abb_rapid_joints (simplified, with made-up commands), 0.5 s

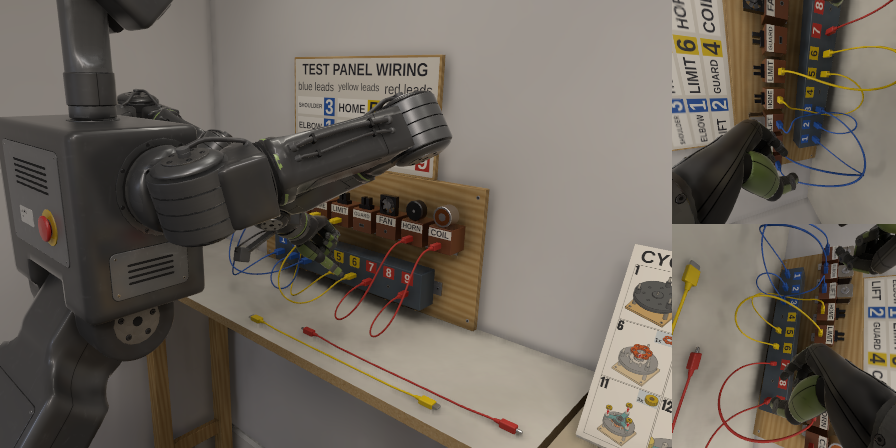R joints 105 20 -123 130 28 -81 61, 444 -67 139, 54 -45 -70, 63 77 -1, 16, tips 15 25 125, 15 69 126, 7 43 74, -10 40 66, -22 38 59. L joints 103 40 -104 135 42 -104 55, 442 200 215, 27 65 -71, -93 37 -1, 16, tips 16 -25 124, 15 -69 126, 6 -44 74, -10 -40 66, -22 -40 59. Torso joints 410. Base. Camera -296 -762 509, 70 66 -27, 69 -73 1
T_ROB_R: MoveAbsJ [105.2,20.3,-122.8,130.4,28.2,-81.3,60.9], v10, fine, tool0;
T_ROB_R: g_MoveTo 15.5;
T_ROB_R: Set_thumb [15.1,25.3,124.6];
T_ROB_R: Set_index [15.3,68.6,125.5];
T_ROB_R: Set_middle [6.6,43.1,74.0];
T_ROB_R: Set_ring [-9.6,40.0,65.9];
T_ROB_R: Set_little [-21.6,38.4,59.1];
T_ROB_L: MoveAbsJ [102.5,40.0,-104.3,134.7,41.5,-103.5,55.2], v10, fine, tool0;
T_ROB_L: g_MoveTo 15.7;
T_ROB_L: Set_thumb [15.6,-25.4,124.4];
T_ROB_L: Set_index [15.3,-68.5,125.7];
T_ROB_L: Set_middle [6.4,-43.6,74.2];
T_ROB_L: Set_ring [-10.3,-40.3,66.1];
T_ROB_L: Set_little [-21.7,-39.5,59.4];
Set_torso [409.7];
Set_base [0.0,0.0,0.0];

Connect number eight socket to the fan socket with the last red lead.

T_ROB_R: MoveAbsJ [109.8,27.0,-118.0,134.2,42.2,-94.9,66.3], v200, fine, tool0;
T_ROB_R: Set_thumb [15.1,24.8,124.8];
T_ROB_R: Set_index [15.1,68.3,125.5];
T_ROB_R: Set_middle [6.5,43.2,74.2];
T_ROB_R: Set_ring [-9.6,39.9,65.8];
T_ROB_R: Set_little [-21.4,38.2,59.3];
T_ROB_L: MoveAbsJ [104.3,38.0,-105.3,135.1,45.0,-107.3,59.9], v30, fine, tool0;
T_ROB_L: Set_thumb [15.8,-24.7,123.9];
T_ROB_L: Set_index [15.2,-68.2,125.7];
T_ROB_L: Set_middle [6.3,-44.0,73.7];
T_ROB_L: Set_little [-21.0,-39.5,58.9];
Set_torso [411.5];
Set_base [-0.1,0.0,0.0];
